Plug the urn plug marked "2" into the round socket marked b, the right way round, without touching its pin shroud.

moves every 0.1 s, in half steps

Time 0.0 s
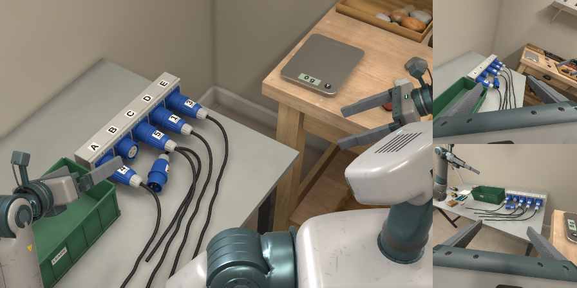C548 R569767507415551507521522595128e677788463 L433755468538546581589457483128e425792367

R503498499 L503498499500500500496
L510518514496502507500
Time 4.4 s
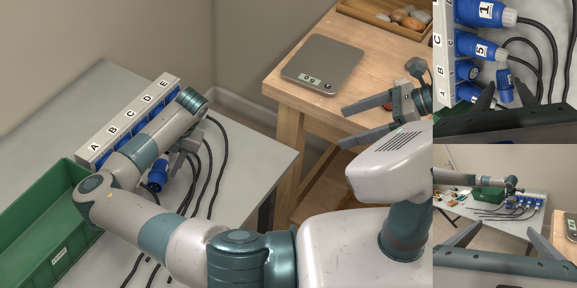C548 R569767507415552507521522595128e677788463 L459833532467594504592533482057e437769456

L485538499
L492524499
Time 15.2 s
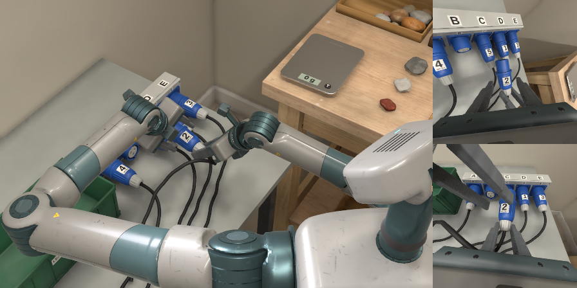C548 R486817534444573540564507576031e599788473 L475804536528581551561443556065e412751429

L516540527
L515538524
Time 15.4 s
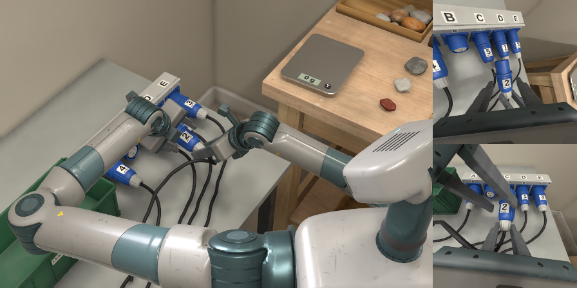C548 R486817534444573540564507576031e599788473 L476809539528581551561443556065e413753431

L515534520500498500495
L513532519
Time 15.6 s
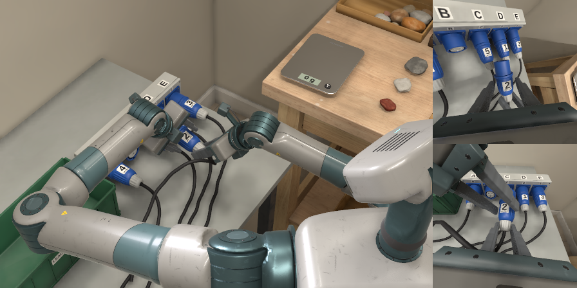C548 R486817534444573540564507577031e599788473 L477812541528581551561444556060e415755433

L513528517
L509518511
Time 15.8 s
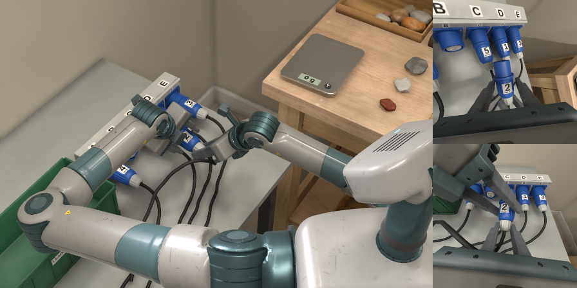C548 R486817534444573540564507577031e599788473 L478815543528581551560444556060e416757434

hold
hold
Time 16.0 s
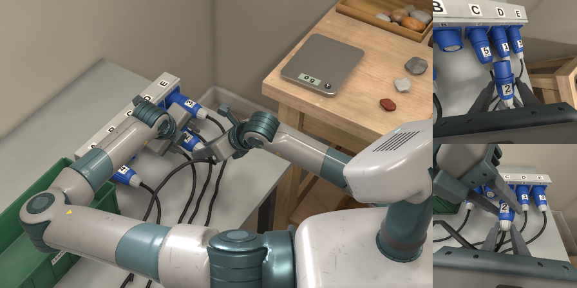C548 R486817534444573540564507577031e599788473 L478815543528581551560444556060e417758435

L503496499
R503496499502502501500
hold
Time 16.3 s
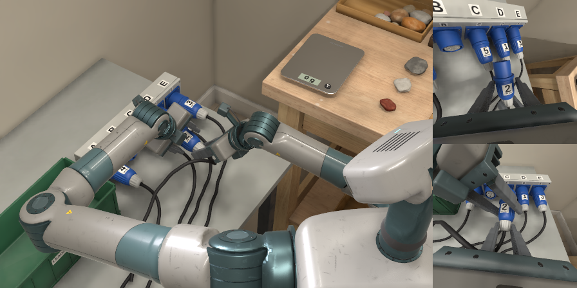C548 R486817534444573540564507576031e599789473 L478815543528581551560443556060e417758435

hold
hold
L503496497500500500460
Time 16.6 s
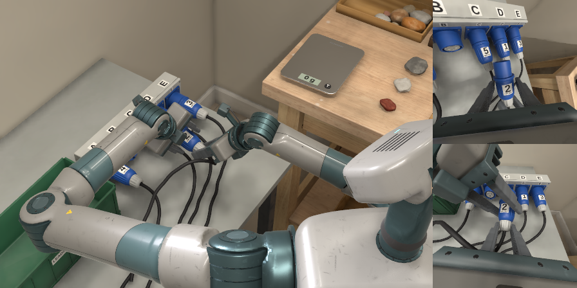C548 R486817534444573541565507576031e599789473 L479815543528581551560443556060e417758435

L503496497500500500460
L503498499500500500460
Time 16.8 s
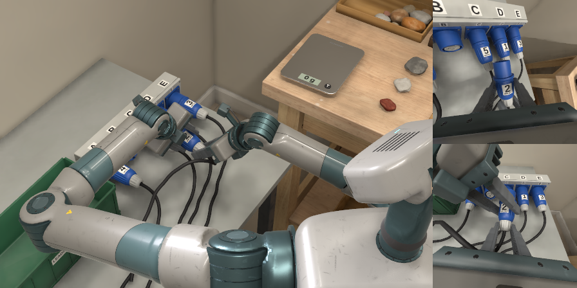C548 R486817534444573541565507576031e599789473 L479815543528581551560443556047e417758435

L503498499502500501490
L501498498502500501490
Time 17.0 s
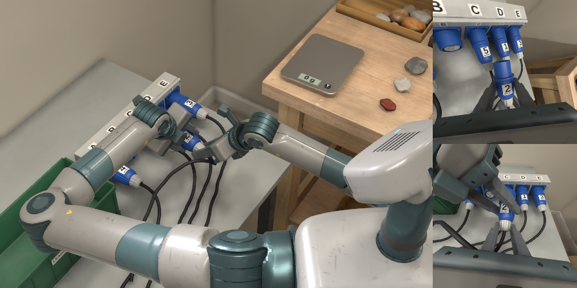C548 R486817534444573541565507576031e599789473 L479815543528581551560443556047e417758435

L501496498500500500490
hold
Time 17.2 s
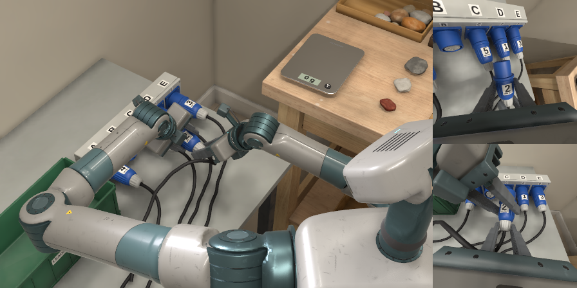C548 R486817534444573541565507576031e599789473 L478815543528581552560443556047e417758435

hold
hold
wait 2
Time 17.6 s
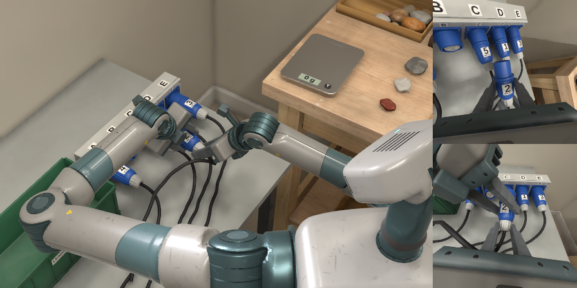C548 R486817534444573541565507576031e599789473 L479815543528581551560443556047e417758435

R503498497500500500512
hold
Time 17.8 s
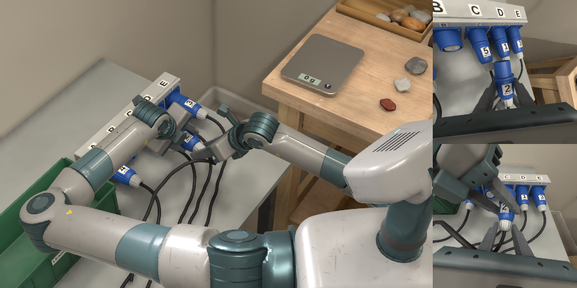C548 R486817534444573541565507576039e599789473 L478815543528581551560443556047e417758435

hold
R501498498
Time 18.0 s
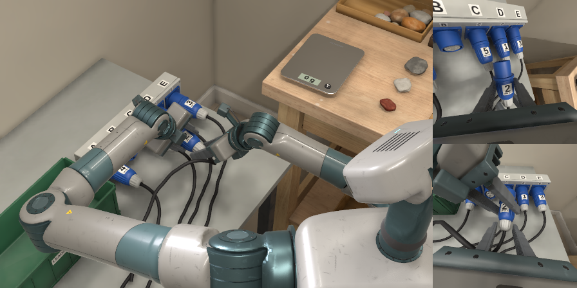C548 R486817534444573540565507576043e599789473 L478815543528581551560443556047e417758435

R509486492500500500505e513488513
R523468482e534478526
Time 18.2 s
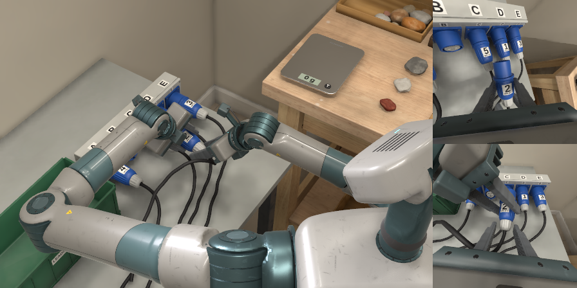C548 R486817533444573540565507576048e600788474 L478815543528581551560443556047e417758435

R537452477500500500505e545476530 L497500495497500501500
R540446475 L489504490493498502500
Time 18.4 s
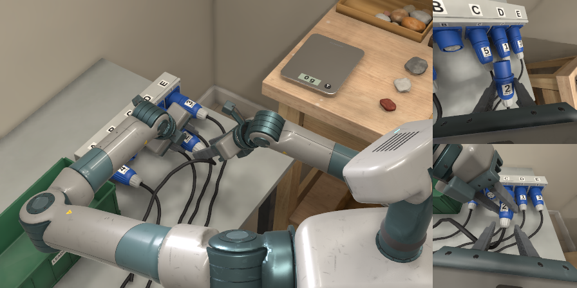C548 R490812531445573541565507576053e604786476 L478816543528582551560444557047e417758435

R537448478 L474512483488496504500
R528452484 L457518477482492504500
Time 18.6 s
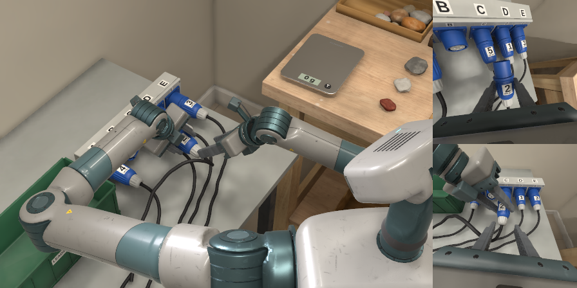C548 R493807530444572541565507576053e607785478 L476817542526584548560447560047e417757435

R524458491 L446526472475490506500
R518462497 L439532467470488507500
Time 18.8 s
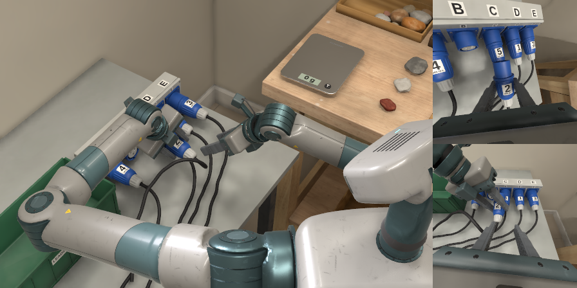C548 R494805529444573541565507576053e609784479 L472819540524587544559451564047e416757435

R516466501 L437536468468488506500e504490514
R514470503 L440540472470490507500
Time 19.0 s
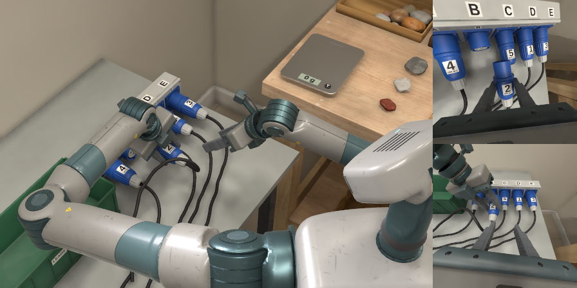C548 R496801529444573540565507576053e609783480 L465823537521592534557460572047e416756436

R512474502 L447542480475490506500
R510478501 L458546488479492506500
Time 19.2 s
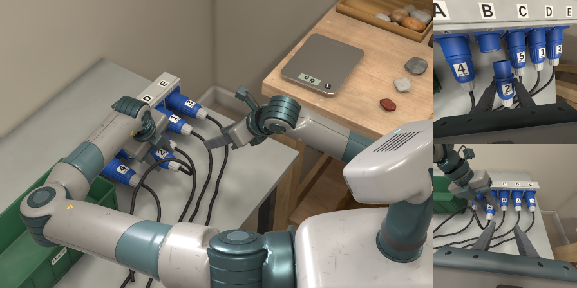C548 R496799529444573540565507576053e610782481 L461826536519594529556466576047e417755437

R506484502 L468540494486494504500
R504488499 L478528497
